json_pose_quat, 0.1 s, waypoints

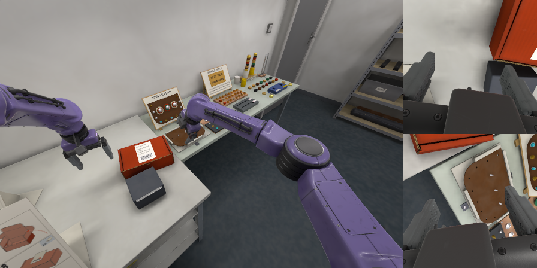R 673 59 161, 36 34 -87, 79 38 48, 94. L 511 384 169, 1 0 -100, 44 -90 1, 94. Base. Head -2 42. Camera 133 -3 632, 74 -3 -67, -4 -100 0
{"right": {"position": [0.673, 0.059, 0.161], "rotation": [0.070, 0.498, 0.828, 0.247], "gripper": 0.094}, "left": {"position": [0.511, 0.384, 0.169], "rotation": [0.003, 0.975, 0.223, 0.002], "gripper": 0.094}, "base": [0.000, 0.000, 0.000], "head": [-0.035, 0.738]}

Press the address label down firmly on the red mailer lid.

{"right": {"position": [0.673, 0.059, 0.160], "rotation": [0.071, 0.498, 0.828, 0.248]}, "left": {"position": [0.502, 0.400, 0.172], "rotation": [0.000, 0.975, 0.224, 0.001]}, "base": [0.000, 0.000, -0.001], "head": [-0.039, 0.739]}
